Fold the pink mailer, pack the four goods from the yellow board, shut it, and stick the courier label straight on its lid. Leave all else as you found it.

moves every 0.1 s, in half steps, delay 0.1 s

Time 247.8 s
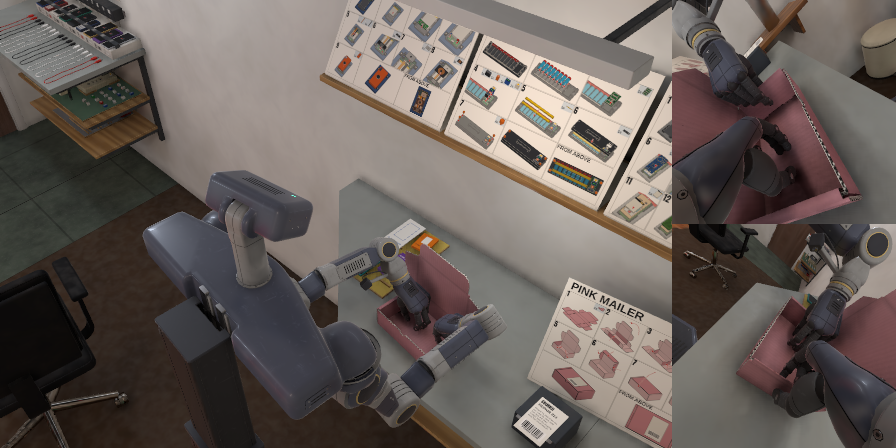C542 R557873532500600500439500580007t516533623i515564625m506545568r490541561l479540556e518834467 L537880561505600502432502573024t515470623i524431625m506429625r490459564l479460558e453834545

Rt501516495i502484495m500499500
R505510496t502517494i503483494r500501499
R505508496t502519494i503482494
R505506496
R505504496t502520493i503480493m500499499l500500499
Rt502521492i503479492r500500499
Rt502522491i503478491
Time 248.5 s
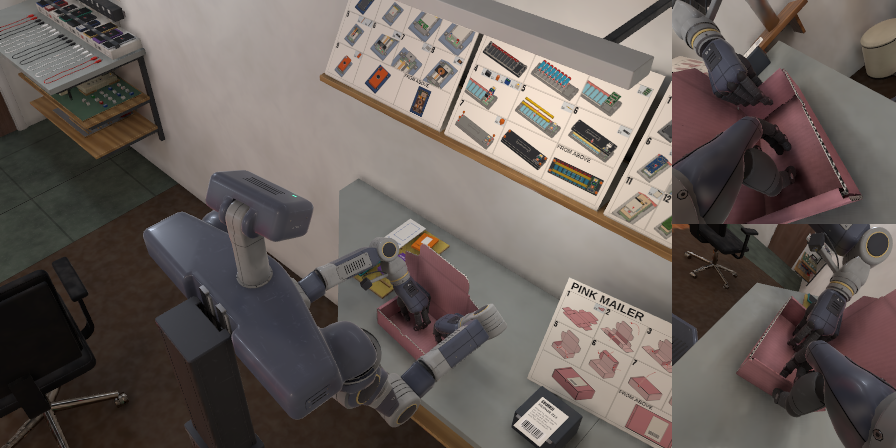C542 R557873532500600500439500580006t516534624i516564625m506545568r490541560l478540555e518833468 L537880561505600502432502573024t515470623i524431625m506429625r490459564l479460558e453834545

Rt502524491i503476491m500499499l501501499
R503504497t503525490i504475490m500499499
R503504497i505474489m500499499
Rt503526489i504473488m500499499r500501499
Ri502472487
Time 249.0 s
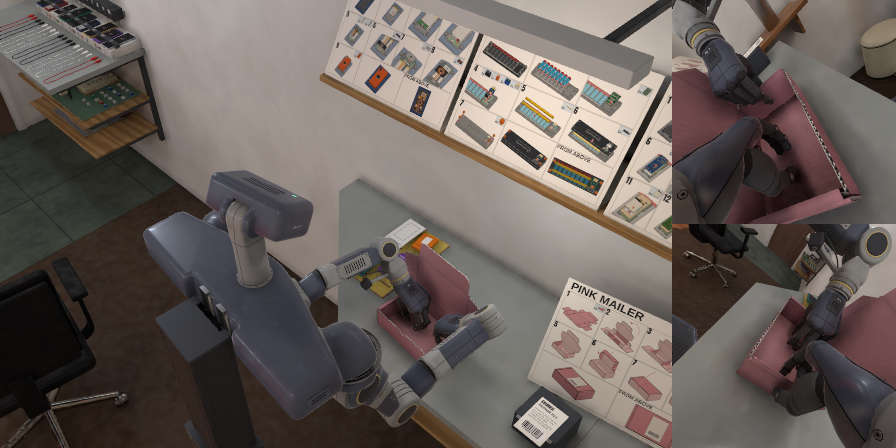C542 R557873532500600500440500580004t517535623i517564625m506544566r490541559l479541554e518833467 L537880561505600502432502573024t516470623i524432625m506429625r490459564l479460558e453834545

Rt503527488i505471487
hold
R504502498504502505500t505529487i506470486m500500499r499500499l500500499
R505500496510502508500t505530486i506469485
R505498496513500509500t505530485i506468484
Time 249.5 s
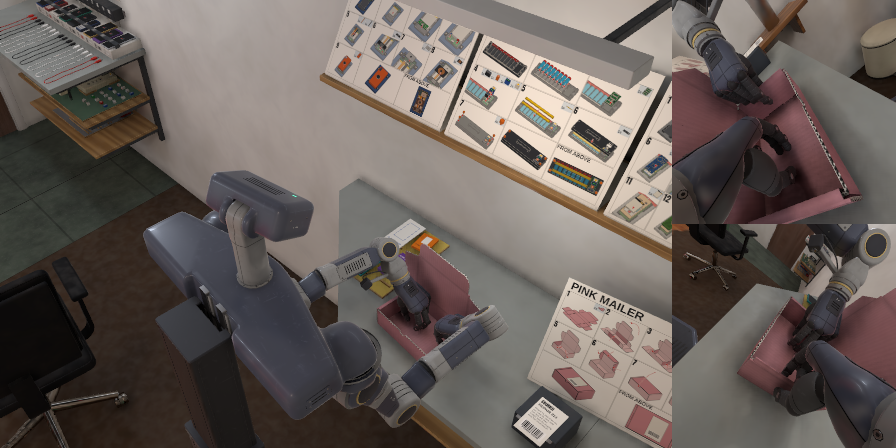C542 R557873532498600502440497580003t515536623i515563625m507544565r490542558l479541553e518834467 L537880561505600502432502573024t515470623i524432625m506429625r490459564l479460558e453834545

R504498498513500509500t505531484i507467483r500500499
Ri506466482
R502498499m500500499r500501499
Rt505532483i507464481r500501499l500501499
Rt505530484i506465482m500501498
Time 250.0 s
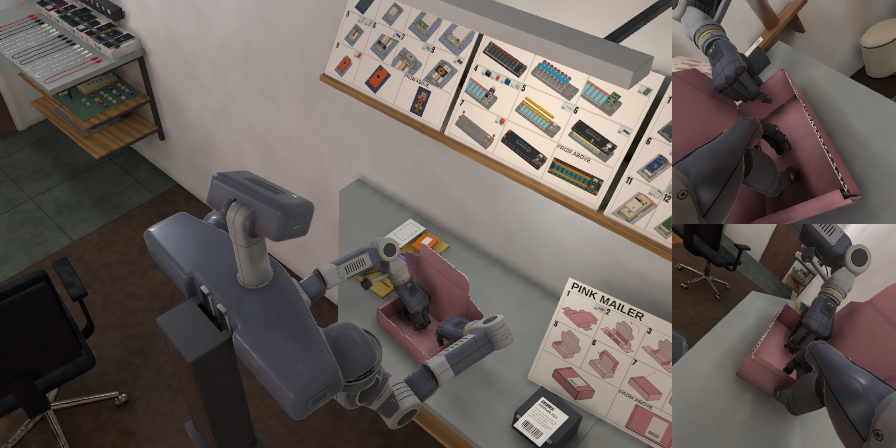C542 R557873531493599509440489579002t516537623i516563625m507544564r490542557l478541552e518834466 L537880561505600502432502573024t516470623i524432625m506429625r490459564l479460558e453834545

Rt505529485i506466483r500501499l500501499
Rt503522490i504473488m500501498r500501498l500501498
Rt503516494i503479492
Rt502515494l500500499
R500500500t503520492i503474489
R499512503496500495500t504525489i505470487m500500501l500499501
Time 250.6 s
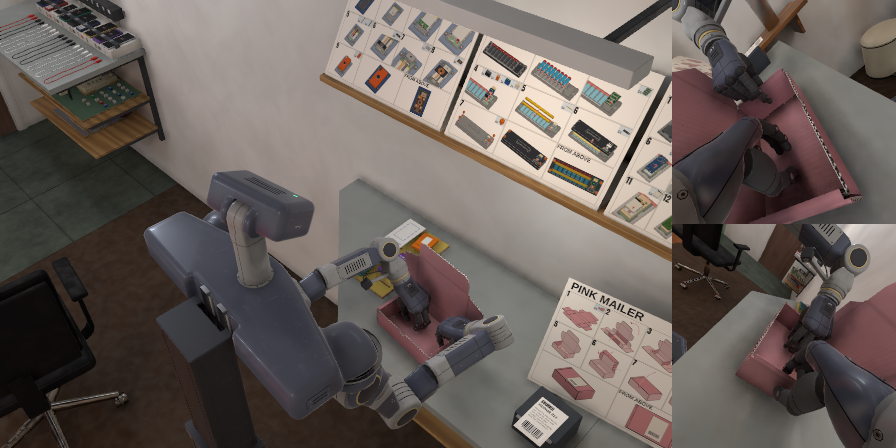C542 R557873531493599509440488579003t516536623i516564625m507546562r490544555l478543550e518834466 L537880561505600502432502573024t516470623i524432625m506429625r490459564l479460558e453834545

R499526503490500492500t505529486i507467484
R497538503487500491500t505533483i507465481
R497544503485500492500t505537479i508464479l501500500
Rm500499502
hold
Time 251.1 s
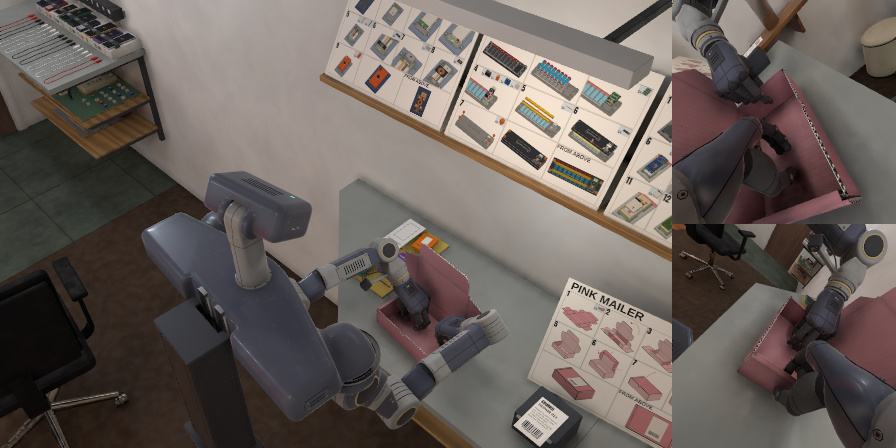C542 R557874532501600502440499580000t516537623i516558623m507546560r490544555l478542551e518833467 L536880561506600503432502573024t515470623i523432625m506429625r490459564l479460558e453834545

R498538501
hold
hold
hold
hold
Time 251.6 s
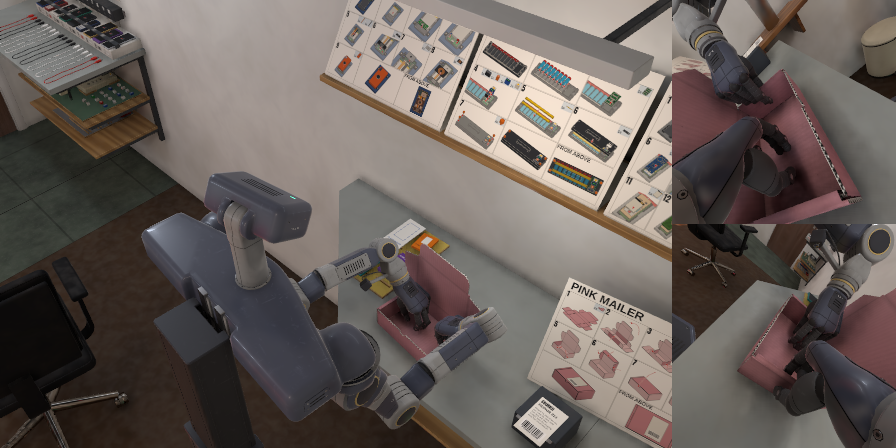C542 R557874532501600501440500580000t516537623i516557623m507546560r490544555l478542550e518834467 L536880561506600503432502573024t515470623i523432625m506429625r490459564l479460558e453834545

R497540499t503531484i505474486
R498542496t502524489i504480491
R498544496t502520491i503484493
Rt501517493i502487495
R498546496t501516494i502489496
Rt500515495i501491497
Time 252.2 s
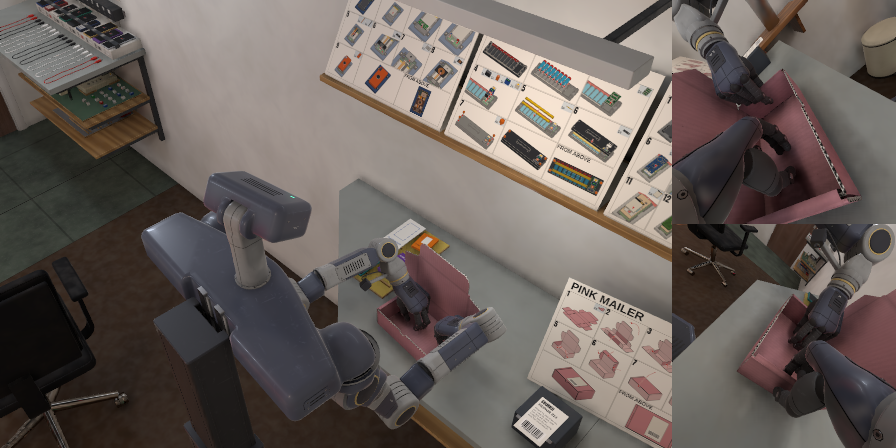C542 R557875532502600501440500580001t516535623i516556623m507545559r490544555l478542550e518834467 L536880561506600503432502573024t515470623i523431625m506429625r490459564l479460558e453834545

R499546494t500514496i501493498
R499546494t500514496i501495498
Rt501513496
Ri501497499
Rt500513496
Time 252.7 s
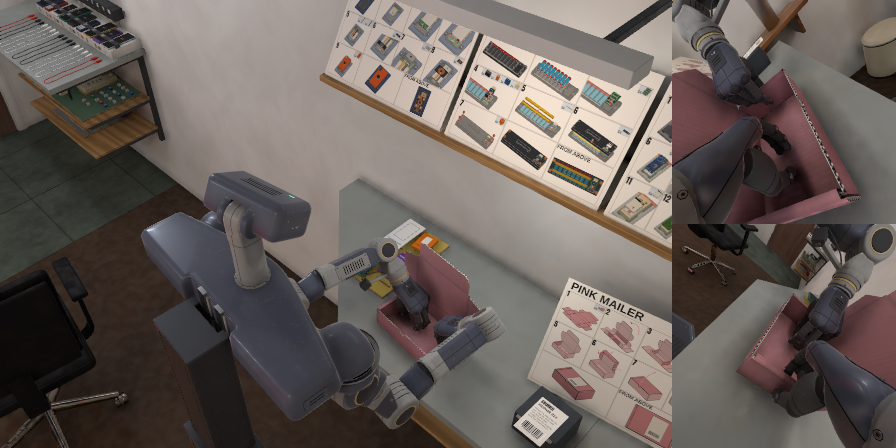C542 R557875532502600501440500580002t516533623i517555622m507545558r490544555l478542550e517834467 L536880561506600503432502573024t515469623i523431625m506429625r490459564l479460558e453834545

hold
hold
hold
Ri500498499
hold
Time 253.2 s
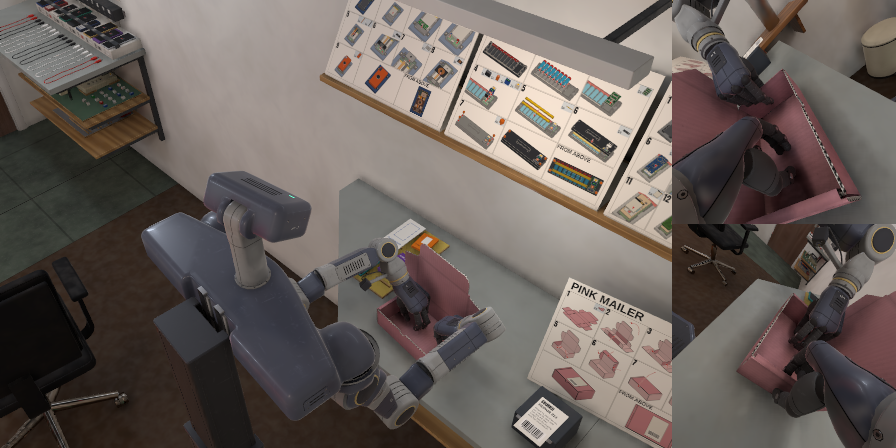C542 R557875532502600501440500580002t516533624i517555622m507545558r490544555l478542550e517834467 L536880561506600503432502573024t515469623i523431625m506429625r490459564l479460558e453834545

hold
Rt500513496
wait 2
Rt500512497
R499546494i500499500
R499550494t500511497
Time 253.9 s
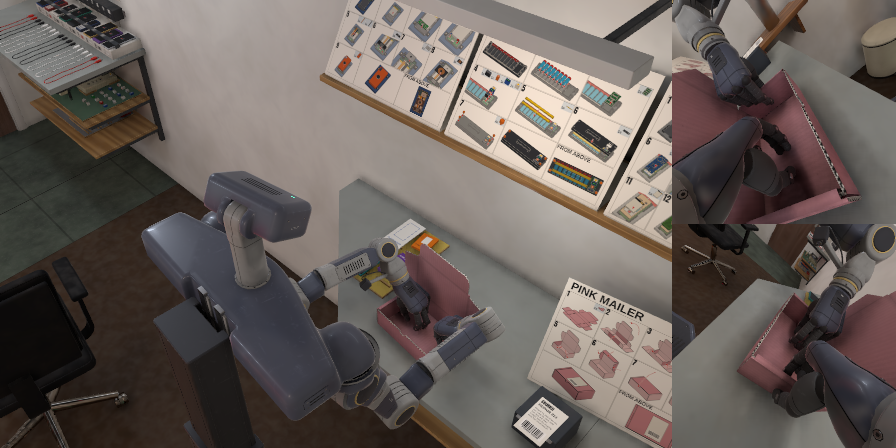C542 R557875532502600501440501580003t516532624i517555622m507545558r490544555l478542550e517834467 L536880561506600503432502573024t515469623i523431625m506429625r490459564l479460558e453834545

R499550494
R497550495
Ri500501500
hold
hold
Rt501512497
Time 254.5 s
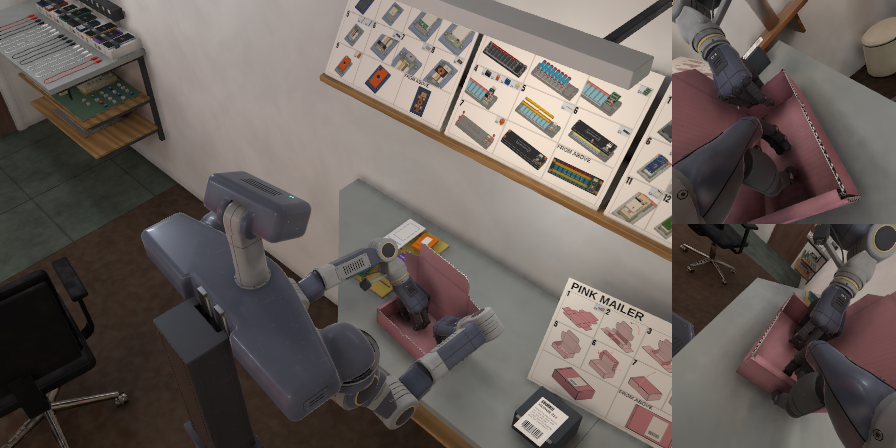C542 R557876533503600501440501580004t516531624i517555622m507544557r490544555l478542550e517834467 L536880561506600503432502573024t515470623i523431625m506429625r490459564l479460558e453834545

hold
R506504504500500500500 L506504504500500500500
hold
Rt500512497i500498500 Lt500506501
Rt499510497
hold
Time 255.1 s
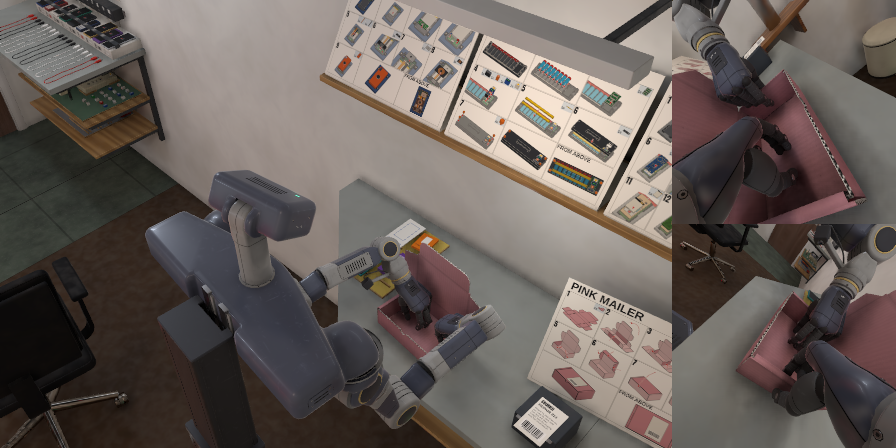C542 R558875534504600502440501580003t516533624i517556623m507546560r490544555l478542550e517834467 L538879562506600503432502573028t516473624i524430626m506429625r490459564l479460558e453834545

Rt500510497i500497499
R497512497499500503500t500511497i500496499r500500501
R496514500496500502500t501518494i502489496m500499503r500499501l500500501
R496518500494500501500t501521492i502487494
R496522500494498501500t501523492i502487495
R496526500492498502500t502524491i502489495
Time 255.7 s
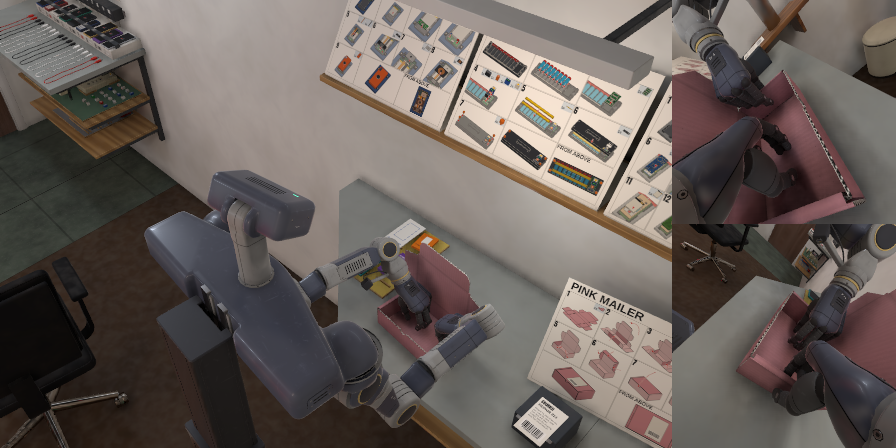C542 R558875534504600499440503580000t516534624i517553622m507546559r490543556l478542551e518834468 L537879562506600503432502573028t516473624i524430625m506429625r490459564l479460558e453834545

R496530500492500502500
R497532499492500502500
R497536499492498502500
R496538500490498502500
R495538498
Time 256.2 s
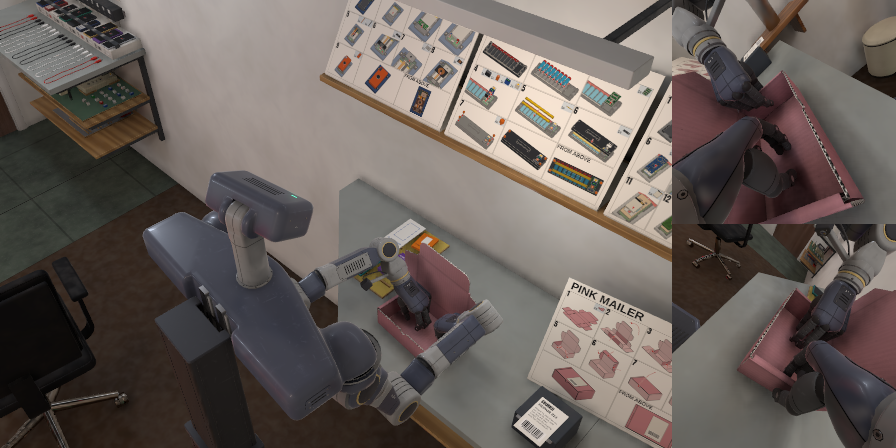C542 R558876534506600494439508579000t516534624i517552622m507545558r490543556l478542551e519832469 L537879561506600503432502573029t515474624i524430625m506429625r490459564l479460558e453834545

hold
hold
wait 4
R497532497t502529488i502486494 L499510503
R497530497t504538482i505478488 L499516503
R497526497t503534484i504481490 L499520503
